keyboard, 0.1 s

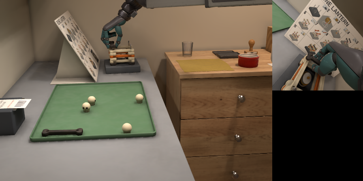R -118 310 1613, -2 100 0, -99 -1 -14, 21, tips 15 29 122, 24 65 123, 7 66 123, -9 30 73, -18 31 65. Base. Camera 431, -1 31 95, 100 2 0

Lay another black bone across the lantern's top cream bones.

> r3 x5 thumb 0 2 0 index 0 -4 0 middle 0 -3 0 ring 0 0 1 little -1 1 1
